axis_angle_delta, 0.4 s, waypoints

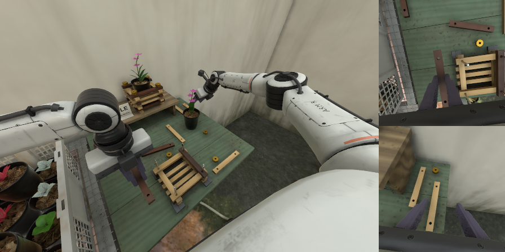R 749 -390 858, 57 12 -81, 22 -98 0, 77. L 373 22 916, 0 1 -100, 22 -98 -1, 19. Base. Camera 144 -38 1304, 65 -33 -68, -45 -89 0

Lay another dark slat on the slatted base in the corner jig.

right position: 0.0 0.0 0.1
left position: -1.0 -9.0 2.3; rotation: -0.74 -0.28 -0.61 0.8; gripper: 0.0
base: 0.0 0.0 0.0
